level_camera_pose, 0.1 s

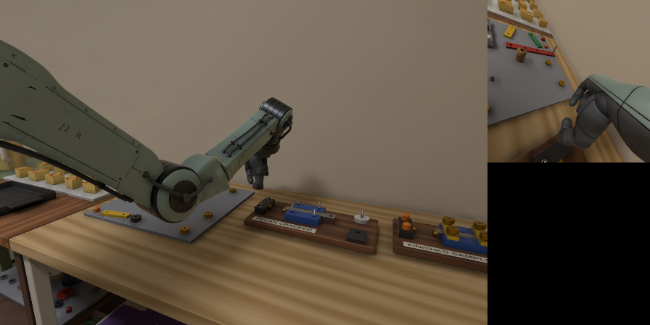R 33 292 856, 0 100 0, -23 0 97, 18, tips 22 30 128, 23 82 130, 8 52 89, -13 48 79. Base. Camera 362, 0 24 97, 100 0 0
R508573464500600500477500597018t500500500i500500500m500500500r500500500 B500500500

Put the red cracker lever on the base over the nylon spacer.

R496573470499600500462500592018m499500500r500499500
